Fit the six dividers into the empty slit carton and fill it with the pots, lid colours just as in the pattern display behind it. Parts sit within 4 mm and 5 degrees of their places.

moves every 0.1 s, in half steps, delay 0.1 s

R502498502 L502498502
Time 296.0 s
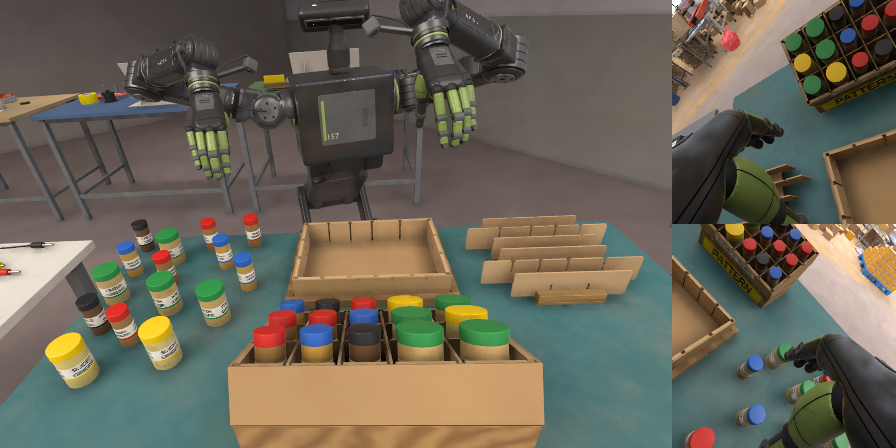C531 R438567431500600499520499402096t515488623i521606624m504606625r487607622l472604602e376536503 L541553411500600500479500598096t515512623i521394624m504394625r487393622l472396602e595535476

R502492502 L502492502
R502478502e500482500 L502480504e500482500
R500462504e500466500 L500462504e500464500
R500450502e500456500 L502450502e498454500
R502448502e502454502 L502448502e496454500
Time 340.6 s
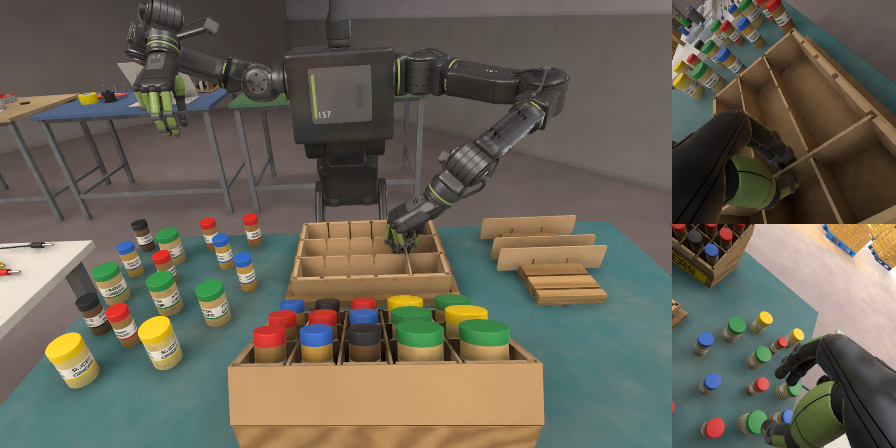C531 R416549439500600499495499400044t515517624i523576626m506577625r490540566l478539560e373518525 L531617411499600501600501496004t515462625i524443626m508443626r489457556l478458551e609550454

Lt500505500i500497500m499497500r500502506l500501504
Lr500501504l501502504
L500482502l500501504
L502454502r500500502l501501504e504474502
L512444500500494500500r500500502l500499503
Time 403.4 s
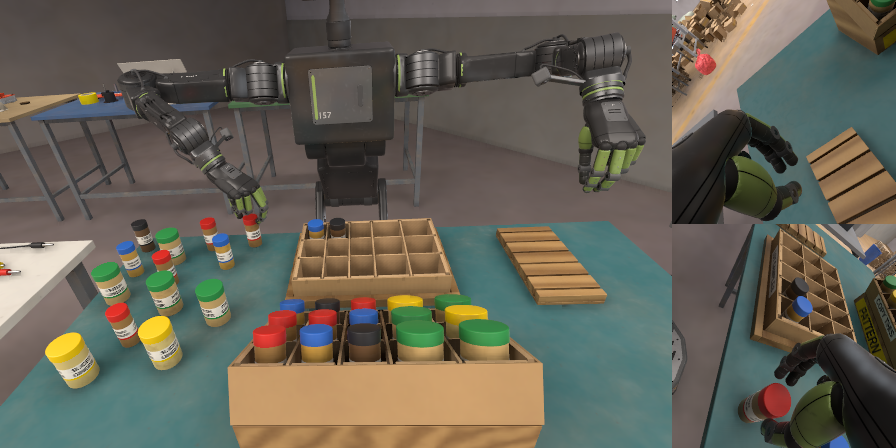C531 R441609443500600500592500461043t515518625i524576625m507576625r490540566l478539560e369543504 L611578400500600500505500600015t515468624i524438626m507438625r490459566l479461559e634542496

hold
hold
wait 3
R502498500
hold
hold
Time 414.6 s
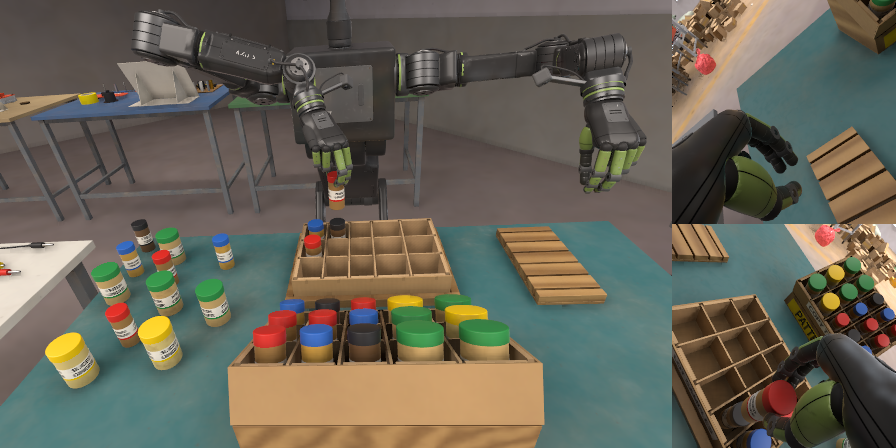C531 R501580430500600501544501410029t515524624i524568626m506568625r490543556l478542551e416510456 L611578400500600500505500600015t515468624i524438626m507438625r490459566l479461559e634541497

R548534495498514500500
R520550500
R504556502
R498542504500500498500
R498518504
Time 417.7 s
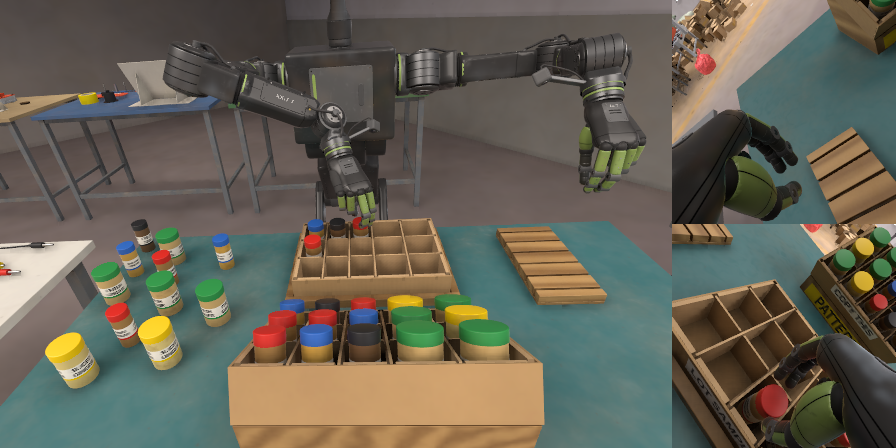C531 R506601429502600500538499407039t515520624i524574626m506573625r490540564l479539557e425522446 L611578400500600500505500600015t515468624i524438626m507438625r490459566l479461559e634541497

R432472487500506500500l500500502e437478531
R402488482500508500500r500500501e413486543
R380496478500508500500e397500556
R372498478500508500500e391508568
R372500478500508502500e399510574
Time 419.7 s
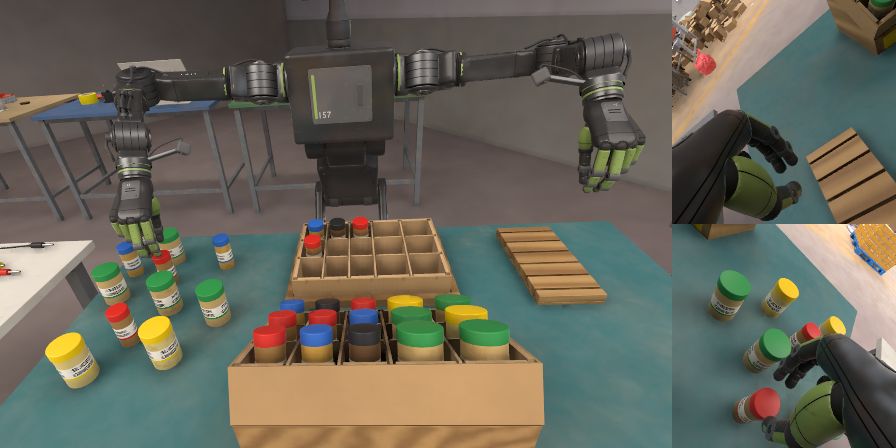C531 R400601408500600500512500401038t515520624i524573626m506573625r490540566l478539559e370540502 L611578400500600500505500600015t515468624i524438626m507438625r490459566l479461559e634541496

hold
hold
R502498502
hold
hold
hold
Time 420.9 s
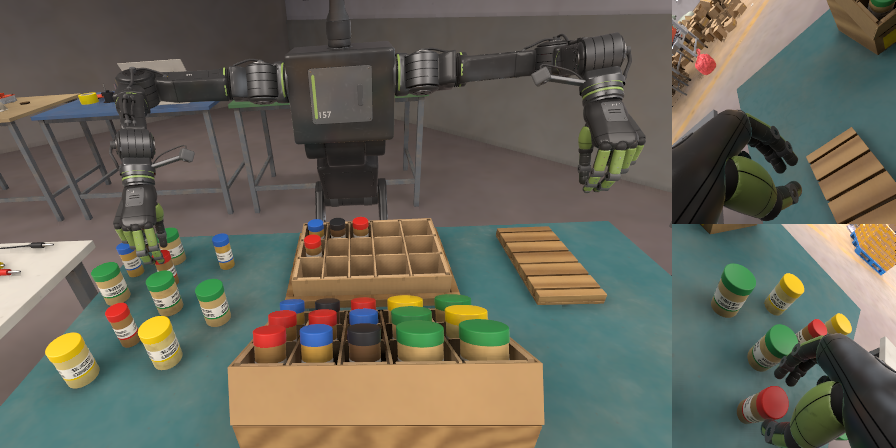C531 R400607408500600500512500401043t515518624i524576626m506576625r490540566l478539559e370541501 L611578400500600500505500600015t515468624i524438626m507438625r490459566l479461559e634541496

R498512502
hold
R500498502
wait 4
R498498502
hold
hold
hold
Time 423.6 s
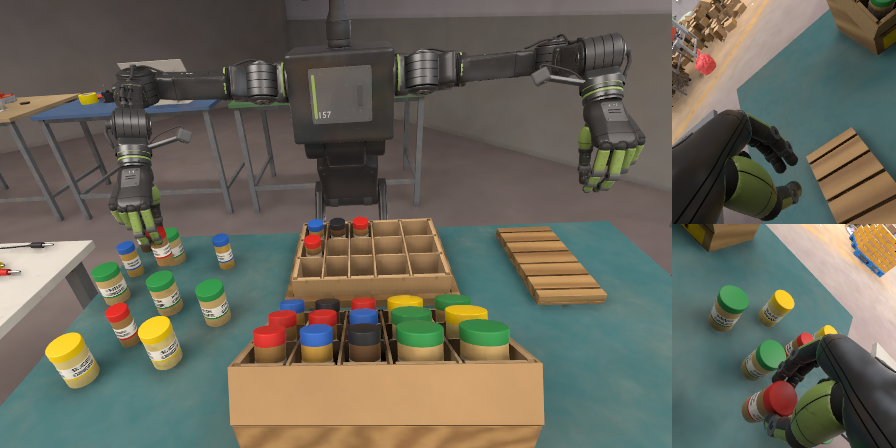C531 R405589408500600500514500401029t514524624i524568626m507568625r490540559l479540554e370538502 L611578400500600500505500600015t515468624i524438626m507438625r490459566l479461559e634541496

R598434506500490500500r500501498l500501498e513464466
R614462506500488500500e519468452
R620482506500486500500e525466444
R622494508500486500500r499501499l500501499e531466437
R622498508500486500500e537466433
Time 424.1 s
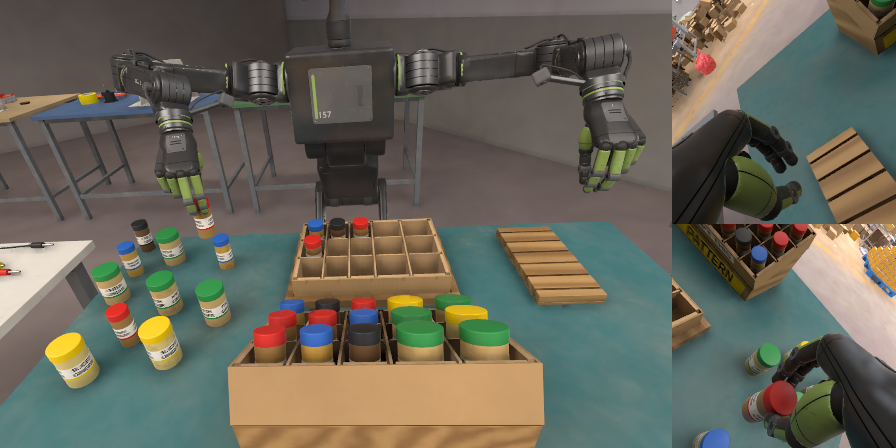C531 R435580410499600500525500403029t515524624i524568626m507568625r490541557l478541552e376528489 L611578400500600500505500600015t515468624i524438626m507438625r490459566l479461559e634541496

R622498508500486498500e547466429
R622498508500488498500r500501499e555466427
R622496508500488498500e563470425
R620496508500486500500e571472427
R620498508500486500500e577476429
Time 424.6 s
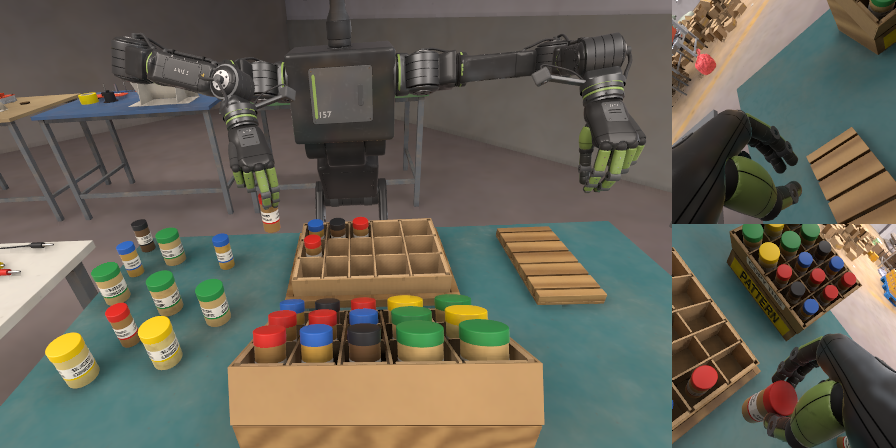C531 R472580412499600501538501408029t515524624i524568626m507568625r490542556l478542551e392519469 L611578400500600500505500600015t515468624i524438626m507438625r490459566l479461559e634541497

R616498508498488498500e579480437
R604498506498488498500e577486445
R580512507500490498500e563498457
R548534505
R520550504
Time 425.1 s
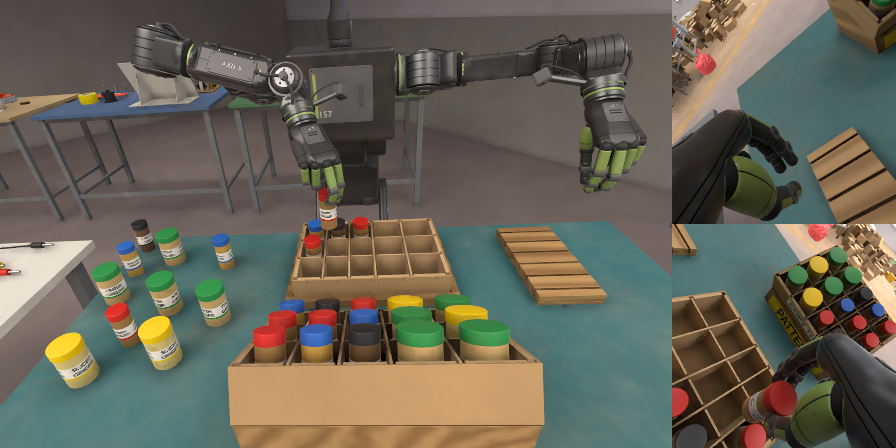C531 R493583413500600501545501411029t515524624i524568626m507568625r490542556l478542551e409518455 L611578400500600500505500600015t515468624i524438626m507438625r490459566l479461559e634541497

R504554504498498500500
R498542504
R498520502
hold
hold
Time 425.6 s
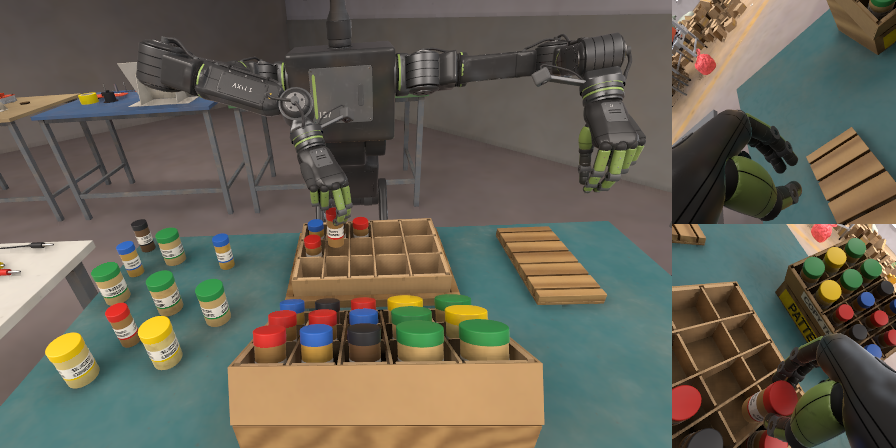C531 R494592413500600500546500411029t515524624i524568626m507568625r490542556l478542551e411523453 L611578400500600500505500600015t515468624i524438626m507438625r490459566l479461559e634541497

hold
hold
Rt503512497m499495498r500501499
R496498502
hold
hold
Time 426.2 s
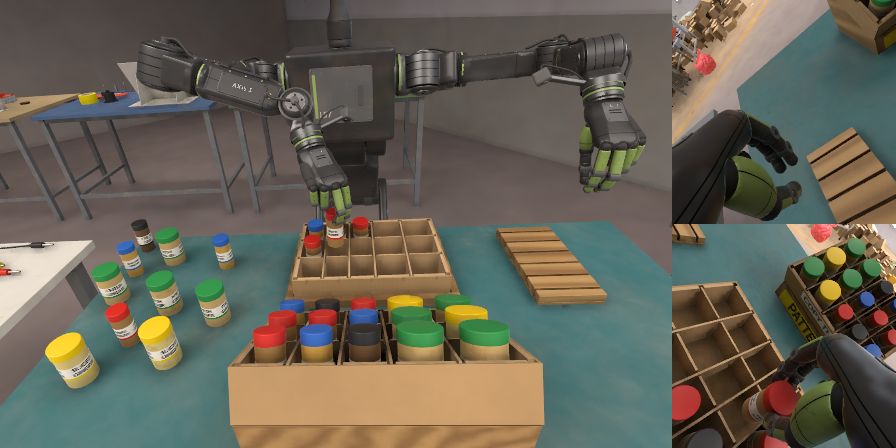C531 R494592413500600500546500411029t516524624i524568626m506568625r490543556l478542551e410523453 L611578400500600500505500600015t515468624i524438626m507438625r490459566l479461559e634541497

hold
R498522504502500496500
R496546504502500492500
R496560504e498538490
R498560504e506534488
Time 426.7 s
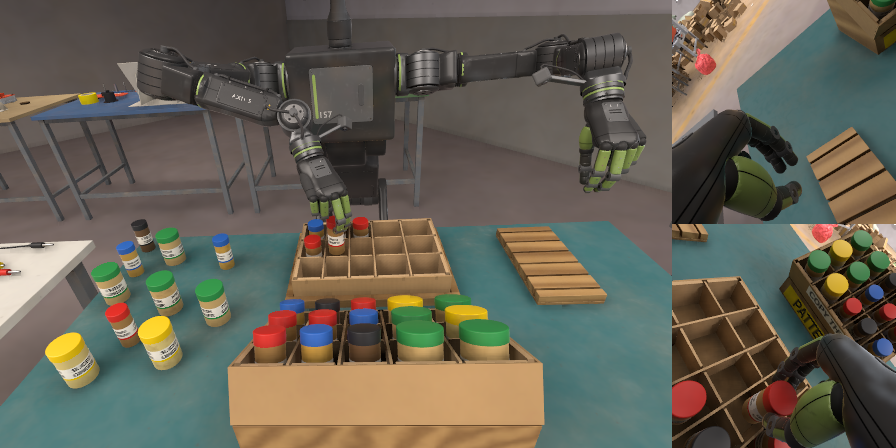C531 R494602413503600501546499411029t516524624i524568626m506568625r490543556l478542551e409528451 L611578400500600500505500600015t515468624i524438626m507438625r490459566l479461559e634541497

R500548504t500513497m500496499
R500534502
R498516502
R498504502
hold
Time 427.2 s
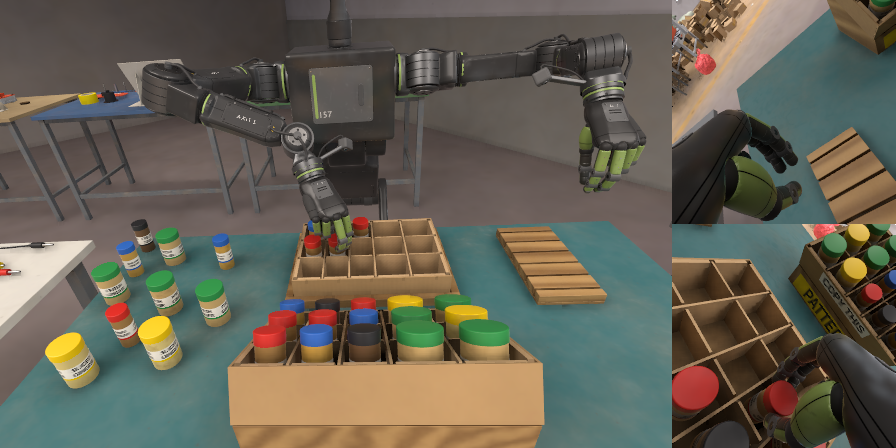C531 R494609413503600501546499411029t514524624i524568626m506568625r490543556l478542551e410534450 L611578400500600500505500600015t515468624i524438626m507438625r490459566l479461559e634541497

hold
Rt501509498i499494498m500497499
Rt500503500i500498500m500499500
Rt500499500i500501500m500501500
Rt500497500i500503500m500503500
Rt500496500i500505500m500505500
hold
Rt500499500i500505500r500498502l500499502
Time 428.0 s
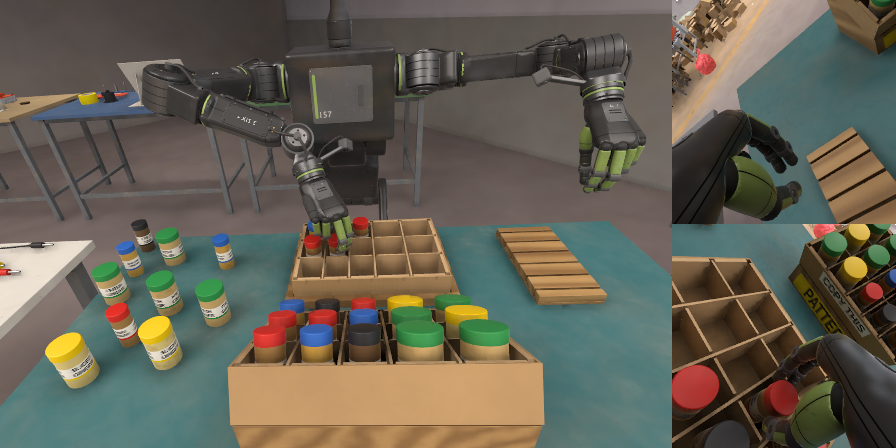C531 R494609413503600501546499411039t514519624i524573626m506573625r490543556l478542551e410534450 L611578400500600500505500600015t515468624i524438626m507438625r490459566l479461559e634541497

Rt501500500i500502500r500499503
R498492502r500498507l501498505
R498466502l500499503
R496442500r500499503
R486446496r500500502l501498503
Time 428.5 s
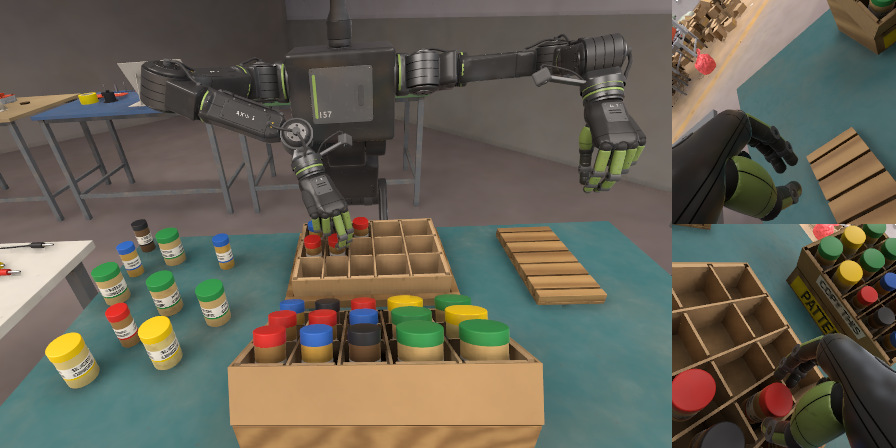C531 R494603413503600501546499411040t515519624i524574626m506574625r490540562l478540556e409530451 L611578400500600500505500600015t515468624i524438626m507438625r490459566l479461559e634541497

R470464489500502500500r500500502e480474518
R440480473500506500500l501499503e464484527
R411490459500510500500r500500502e451496535
R389496452500512500500r500500502e441504543
R379500448500512502500e445506543
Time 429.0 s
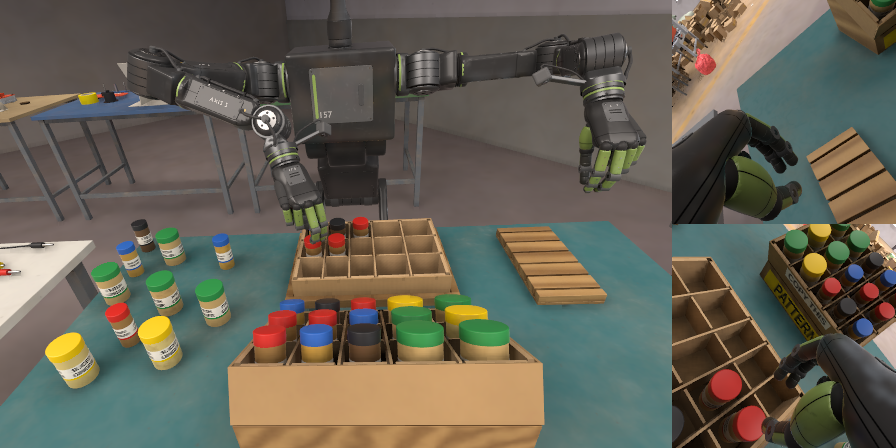C531 R472598403503600500539499408040t515519624i524574626m506574625r490540566l479539559e398527459 L611578400500600500505500600015t515468624i524438626m507438625r490459566l479461559e634541497

R379498446500512502500e451510541
R379498446500512502500e459512537
R379500446500514502500e467510533
R379498446498514502500e474510526
R379498446498512502500e480516518
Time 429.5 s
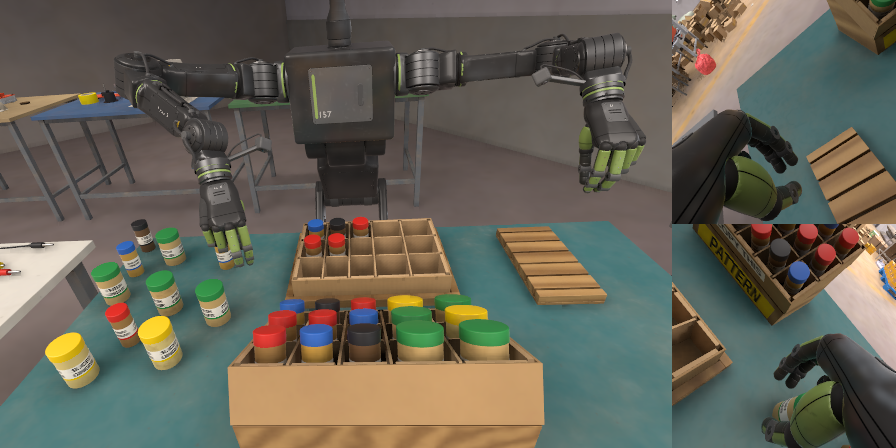C531 R440598388501600500528500404040t515519624i524574626m506574625r490540566l479539559e388530469 L611578400500600500505500600015t515468624i524438626m507438625r490459566l479461559e634541497

R379498446500512502500e486516512
R377498446500512502500e494516502
R379500446500512502500
R381502446498512502500
R389504450498512502500
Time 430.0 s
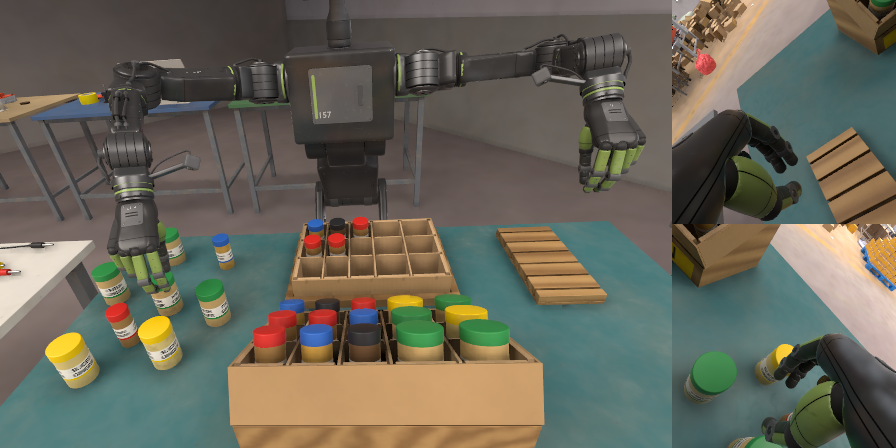C531 R407598373501600500517500401040t515519624i524574626m506574625r490540566l479539559e386536470 L611578400500600500505500600015t515468624i524438626m507438625r490459566l479461559e634541497

R411510461500510502500
R440514473500506502500
R470510487
hold
hold
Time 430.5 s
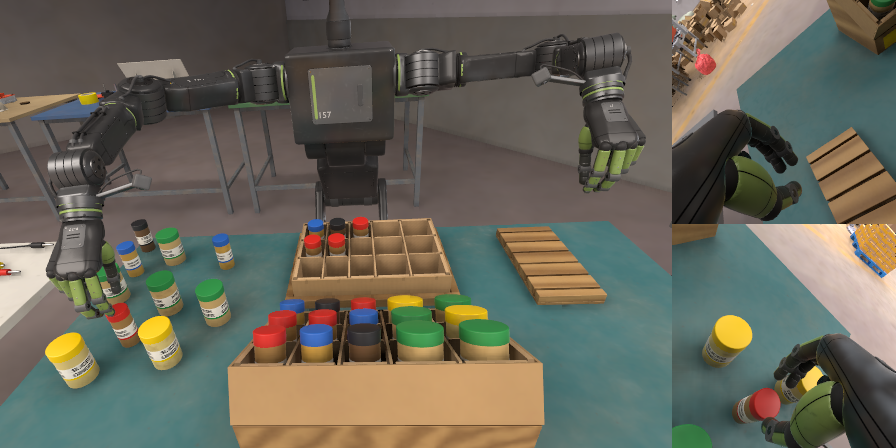C531 R397601367500600501513501401040t515519624i524574626m506574625r490540566l479539559e389541466 L611578400500600500505500600015t515468624i524438626m507438625r490459566l479461559e634541497

hold
R498498502
hold
R500502502t500498500i500502499m500503500
R500510502
R500518502
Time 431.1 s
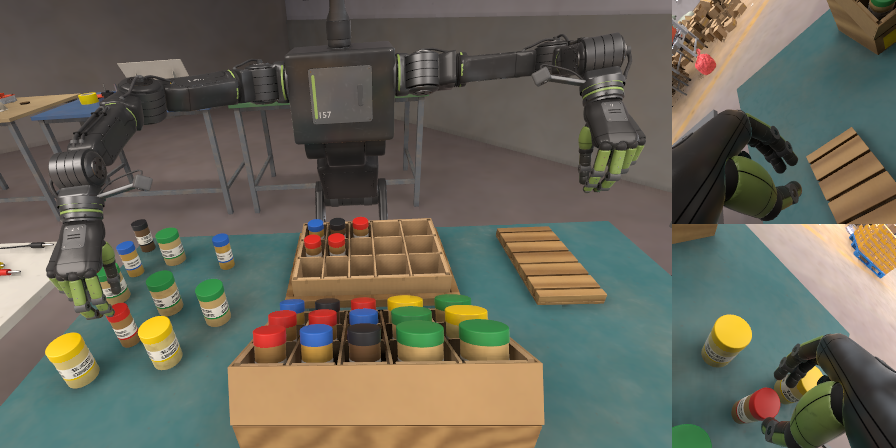C531 R396603367500600500513500401043t515518624i524576625m506576625r490540566l479539559e389541465 L611578400500600500505500600015t515468624i524438626m507438625r490459566l479461559e634541497

R500526502e504508498
R500530502e506506496
R498528502
R500518504
R500506502
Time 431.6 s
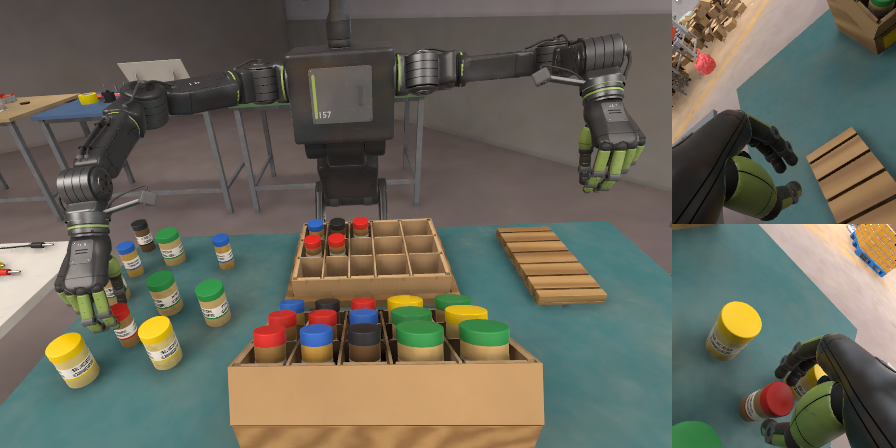C531 R396609367500600500513500401044t515518624i524576625m506577625r490540566l479539559e389544465 L611578400500600500505500600015t515468624i524438626m507438625r490459566l479461559e634541497

hold
hold
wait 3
R502498504
hold
hold
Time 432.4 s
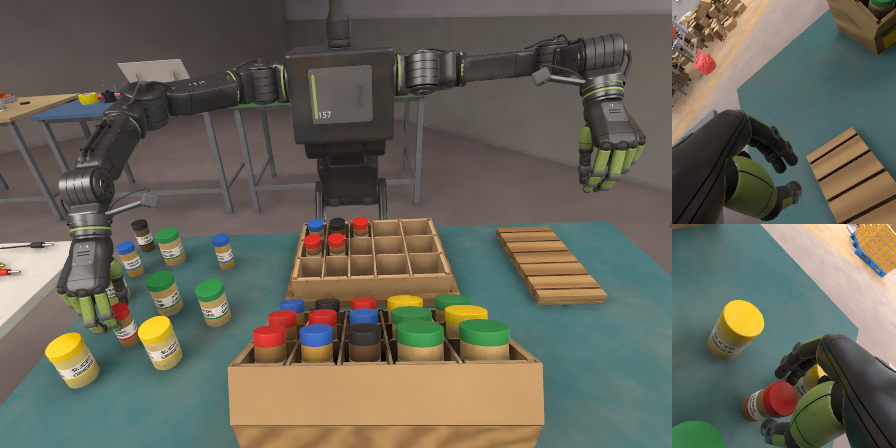C531 R397610367500600500513500401044t515518624i524576625m506577625r490540566l479539559e389544465 L611578400500600500505500600015t515468624i524438626m507438625r490459566l479461559e634541497

hold
Rt500506500i500496500m500495500
hold
Ri500496500
Rt500504500i500496500m500495500
Rt500504500
Rt500501500i500496500m500495500
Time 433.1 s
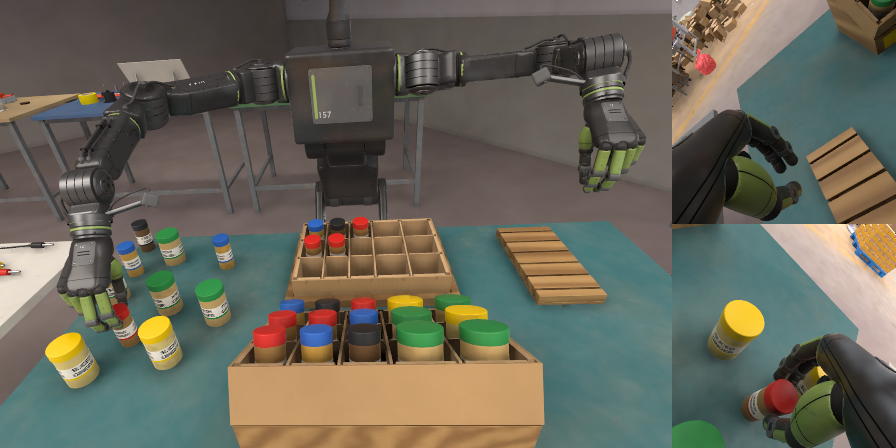C531 R397609367500600500513500401032t515523625i524570625m506570625r490540566l479539559e389544465 L611578400500600500505500600015t515468624i524438626m507438625r490459566l479461559e634541497

Rt500499500m500501500
Rt500505499i499500500m500499499
R500498502t501511498i499499500m500497499r500500498l500501498
Rt501513498m500495499r500500497l501500497
R500480502t501508498i500497499m500496499l501500497
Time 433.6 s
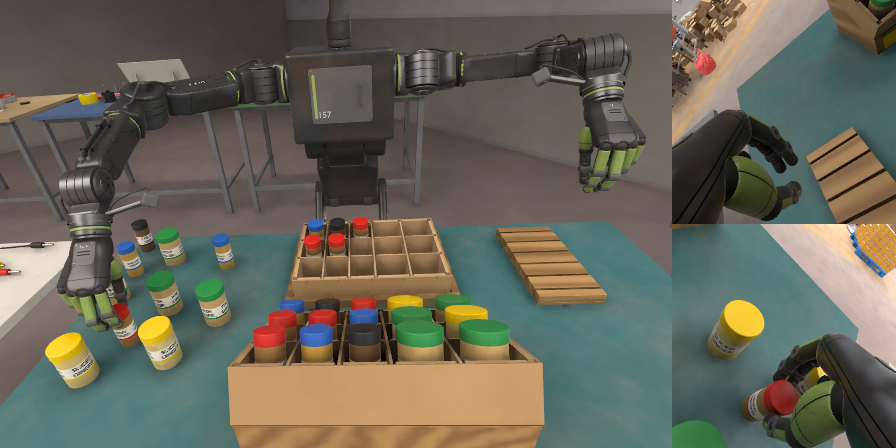C531 R397609367500600500513500401030t515525624i524571625m506570625r490540564l479539558e389544465 L611578400500600500505500600015t515468624i524438626m507438625r490459566l479461559e634541497

R502450502i500496499m500495498r500500497l501500497
R514418506m500494498r500500497
R532398513500498500500t500508498r500500497l500500498
R558404523500494500500m500495499r500500497l500500498e494448516
R587428533500488500500t500510498i499496499l500501498e496452516
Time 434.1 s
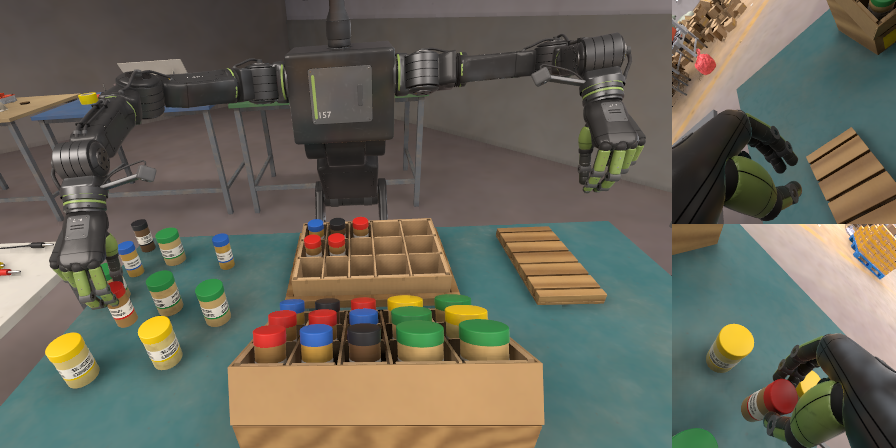C531 R404590370500600500515500401030t515525624i524570625m506569625r490540560l479539554e387534468 L611578400500600500505500600015t515468624i524438626m507438625r490459566l479461559e634541497

R607456538500486500500t500511498i499495499m500494498r500501497l500501498e500464510
R615478540500486498500e504474504
R617492542502486498500l500501499e510478496
R617496544500486500500r499501499e516478490
R619498544500486500500l500501499e522480484
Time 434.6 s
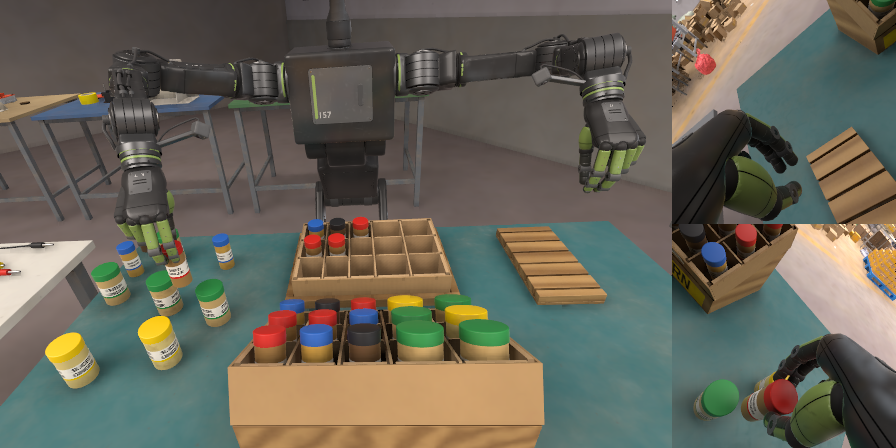C531 R431584379500600500526500404029t515525624i524570625m506569625r491541557l479541552e389526469 L611578400500600500505500600015t515468624i524438626m507438625r490459566l479461559e634541497

R619498544500486498500e528482478
R619498542500486498500r500501499l500501499e534480473
R617500542500486500500e541478469
R615506542502486500500e545484465
R609514542502486498500e549492463
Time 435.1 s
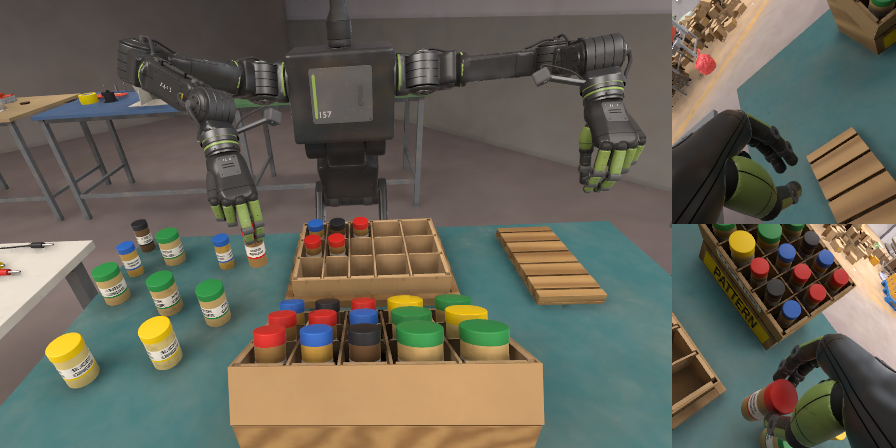C531 R467585391499600500540500408029t515525624i524570625m506569625r490542556l478542551e399520461 L611578400500600500505500600015t515468624i524438626m507438625r490459566l479461559e634541497

R587528535500488498500
R554538523
R526534512500496498500
R508518506
hold
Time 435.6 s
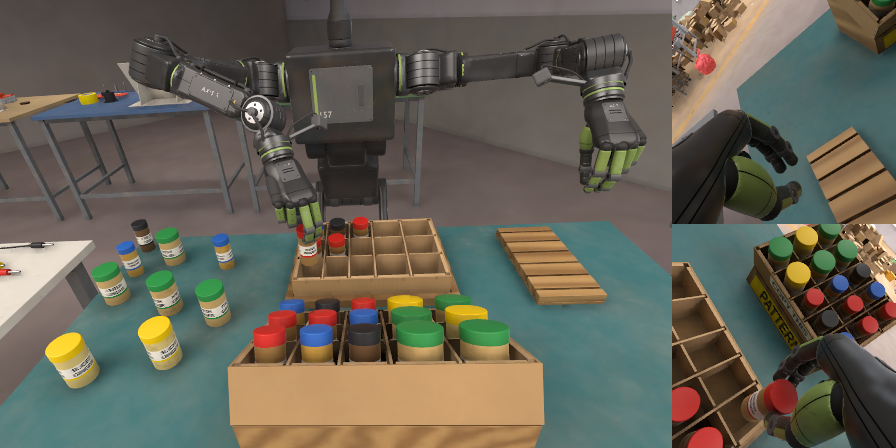C531 R481593396500600500546500411029t515525624i524570625m506569625r490542556l478542551e406523456 L611578400500600500505500600015t515468624i524438626m507438625r490459566l479461559e634541497

hold
hold
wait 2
R494498500
hold
hold
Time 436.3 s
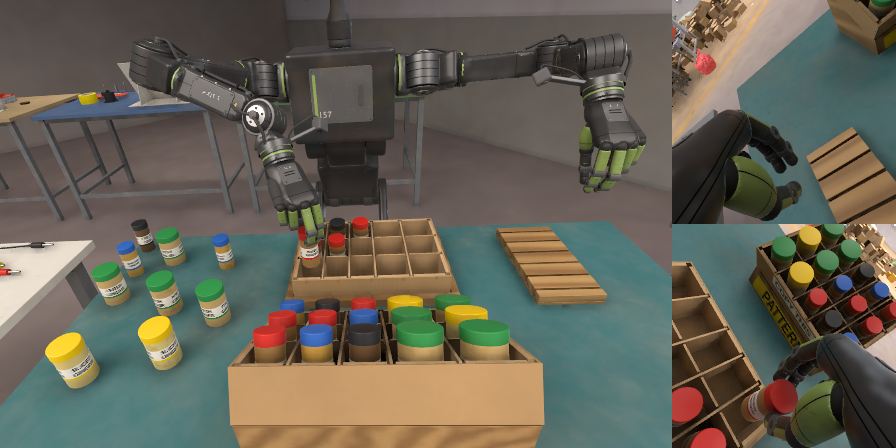C531 R480592396500600500546500411029t515525624i524570625m506569625r490542556l478542551e405523456 L611578400500600500505500600015t515468624i524438626m507438625r490459566l479461559e634541497

hold
R498520506496500500500
R496546508
R496560508496500498500e502530490
R498560504
